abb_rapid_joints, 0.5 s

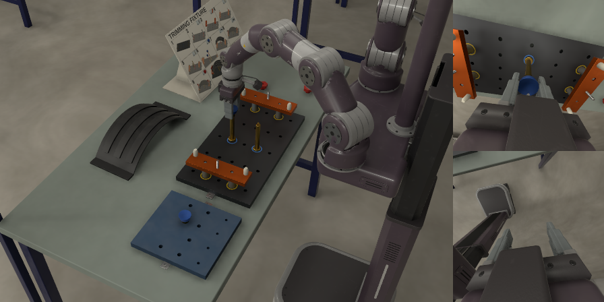R joints 87 -5 24 127 0 33 -87, 76 -442 301, 0 -1 -100, 0 -100 1, 74. L joints -26 47 28 62 1 44 26, 499 -28 159, -1 0 -100, 0 -100 0, 38. Torso joints 833. Base. Camera -126 1232 1320, 33 -64 -69, -89 -46 0
T_ROB_R: MoveAbsJ [86.6,-4.8,24.4,127.1,0.1,32.9,-86.5], vmax, fine, tool0;
T_ROB_R: g_MoveTo 73.8;
T_ROB_L: MoveAbsJ [-26.0,46.6,27.7,62.1,0.6,43.7,25.8], vmax, fine, tool0;
T_ROB_L: g_MoveTo 38.4;
Set_torso [833.2];
Set_base [0.0,0.0,0.0];

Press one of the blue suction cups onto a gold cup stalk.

T_ROB_L: MoveAbsJ [-26.1,47.4,27.7,61.7,0.6,43.5,25.9], vmax, fine, tool0;
T_ROB_L: g_MoveTo 52.4;
